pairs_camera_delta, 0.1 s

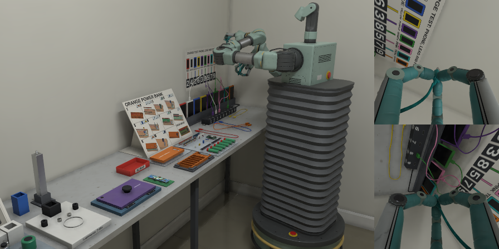R 354 -349 2483, -49 60 64, -58 -77 27, 7, tips 0 -9 131, 12 6 132, -12 6 132. L 249 -540 2300, -74 -9 67, -61 -34 -72, 10, tips 0 10 133, 13 -6 132, -13 -6 132. Base. Camera 679, 0 -96 -29

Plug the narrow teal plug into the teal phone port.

R: position x=+8 y=-49 z=+32 rotation rx=-2.1 ry=-3.9 rz=-3.3 grip=-3 thumb thumb_x=+0 thumb_y=+13 thumb_z=-10 index index_x=-24 index_y=-10 index_z=-22 middle middle_x=+25 middle_y=-12 middle_z=-22 | L: position x=-2 y=+59 z=+19 rotation rx=+7.4 ry=+1.1 rz=-20.1 grip=-10 thumb thumb_x=+0 thumb_y=-6 thumb_z=-3 index index_x=-27 index_y=+8 index_z=-25 middle middle_x=+27 middle_y=+8 middle_z=-28 | base forward=+0 left=+0 turn_left=+0.0
